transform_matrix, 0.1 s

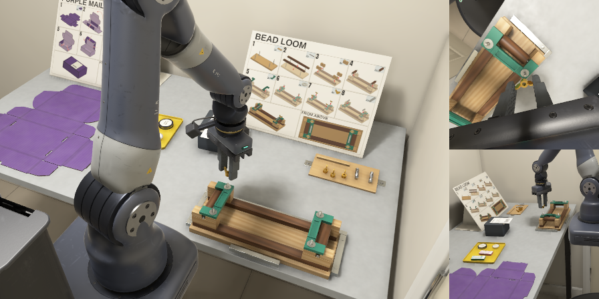R 353 -86 133, -1 0 -100, 53 85 0, 30. Base. Camera -317 -341 789, 72 28 -64, 38 -92 2
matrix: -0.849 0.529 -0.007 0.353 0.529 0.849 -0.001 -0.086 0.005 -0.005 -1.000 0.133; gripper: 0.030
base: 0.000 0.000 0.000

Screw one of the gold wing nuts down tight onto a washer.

matrix: -0.862 0.508 -0.007 0.348 0.508 0.862 -0.002 -0.081 0.005 -0.005 -1.000 0.120; gripper: 0.001
